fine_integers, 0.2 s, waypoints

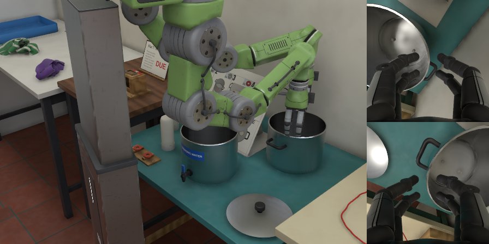R 498 -76 184, 0 0 -100, 69 72 0, 31, tips 18 -24 147, 18 24 147, -18 24 147, -18 -24 147. L 632 63 183, 0 1 -100, 70 72 0, 31, tips 18 24 147, 18 -24 146, -18 -24 146, -18 24 147. Base. Camera -320 -1063 886, 35 81 -47, 91 -41 -3
49770,-7560,18392,-11745,-29133,22,3122,1842,-2354,14655,1842,2369,14672,-1842,2368,14672,-1842,-2367,14672,63226,6328,18269,-11804,-29058,-93,3144,1842,2390,14676,1842,-2354,14643,-1842,-2352,14642,-1842,2378,14687,0,0,0

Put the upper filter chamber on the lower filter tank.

49860,-7664,17422,-11744,-29129,24,2151,1842,-1854,14655,1842,1869,14672,-1842,1868,14672,-1842,-1867,14672,63238,6210,17281,-11682,-29121,44,2173,1842,1890,14676,1842,-1854,14643,-1842,-1852,14642,-1842,1778,14687,14,-8,0
